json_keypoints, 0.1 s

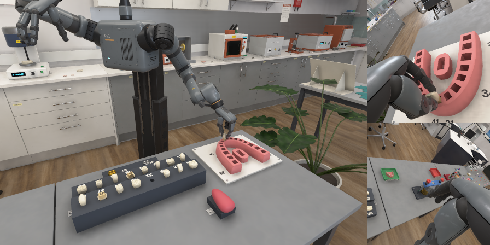R 535 67 512, 0 0 -100, 100 0 0, 96, tips 17 -13 122, 29 106 123, 6 107 125, -18 107 121. L 123 586 73, 7 3 -100, -15 -99 -4, 1, tips 16 -34 124, 25 -59 125, 6 -45 63, -14 -42 57. Base. Camera 1012 770 571, -82 -37 -44, -42 91 1
{"right": {"points": [535.3, 67.4, 632.5, 477.3, 67.4, 512.5, 593.3, 67.4, 512.5], "thumb": [16.9, -12.7, 121.9], "index": [29.1, 106.0, 123.5], "middle": [5.6, 107.0, 124.6], "ring": [-18.0, 106.8, 121.1]}, "left": {"points": [114.7, 581.7, 193.1, 121.4, 575.0, 73.0, 124.6, 596.3, 73.9], "thumb": [16.2, -34.1, 123.5], "index": [24.6, -59.3, 124.7], "middle": [5.6, -45.0, 63.2], "ring": [-13.5, -42.5, 57.0]}, "base": [0.0, 0.0, 0.000]}

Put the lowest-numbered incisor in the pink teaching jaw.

{"right": {"points": [535.3, 67.2, 632.5, 477.3, 67.2, 512.5, 593.3, 67.2, 512.5]}, "left": {"points": [114.8, 581.7, 188.0, 121.6, 575.9, 67.9, 124.5, 595.6, 68.8], "thumb": [17.2, -37.1, 122.5], "index": [24.6, -56.3, 123.7], "middle": [5.6, -45.0, 63.1], "ring": [-13.4, -42.5, 57.0]}, "base": [0.1, 0.0, 0.000]}
